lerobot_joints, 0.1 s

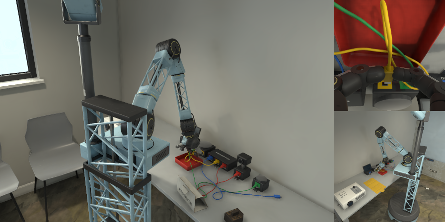R joints -18 47 -28 141 -36 -34 -42, 550 -57 854, 39 0 -92, 18 98 8, 9, tips 0 -19 156, 30 127 155, 0 14 160, -30 126 155. Torso joints 591. Base. Camera -819 -805 1794, 75 54 -38, 59 -81 2
{"j1.pos": -17.7, "j2.pos": 46.9, "j3.pos": -27.6, "j4.pos": 140.8, "j5.pos": -36.0, "j6.pos": -33.8, "j7.pos": -41.6, "grip.pos": 6, "thumb_x.pos": 0.0, "thumb_y.pos": -18.6, "thumb_z.pos": 156.3, "index_x.pos": 30.3, "index_y.pos": 126.9, "index_z.pos": 154.7, "middle_x.pos": 0.0, "middle_y.pos": 13.8, "middle_z.pos": 159.6, "ring_x.pos": -30.3, "ring_y.pos": 126.0, "ring_z.pos": 155.0, "t1.pos": 590.9, "forward.pos": 0.0, "left.pos": 0.0, "turn_left.pos": 0.0}

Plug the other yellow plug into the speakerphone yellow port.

{"j1.pos": -17.2, "j2.pos": 47.2, "j3.pos": -27.3, "j4.pos": 139.9, "j5.pos": -36.4, "j6.pos": -33.4, "j7.pos": -41.3, "grip.pos": 0, "thumb_x.pos": 0.0, "thumb_y.pos": -0.6, "thumb_z.pos": 146.0, "index_x.pos": 30.3, "index_y.pos": 126.9, "index_z.pos": 154.7, "middle_x.pos": 0.0, "middle_y.pos": -16.3, "middle_z.pos": 138.8, "ring_x.pos": -30.3, "ring_y.pos": 126.0, "ring_z.pos": 154.9, "t1.pos": 590.8, "forward.pos": -0.1, "left.pos": 0.0, "turn_left.pos": 0.0}
